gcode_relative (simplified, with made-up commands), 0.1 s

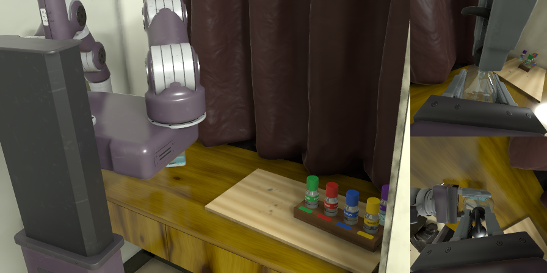R 458 95 198, 0 0 -100, 75 -66 0, 30. L 466 81 137, 51 -85 -15, -85 -52 1, 55. Base. Camera -734 -704 770, 79 44 -42, 46 -88 -6

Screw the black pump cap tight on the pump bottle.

T1 G91 G1 X0.0 Y0.0 Z0.0 A0.0 B0.0 C0.0 S23.8
T2 G91 G1 X0.0 Y0.0 Z0.0 A0.0 B0.0 C0.0 S46.2
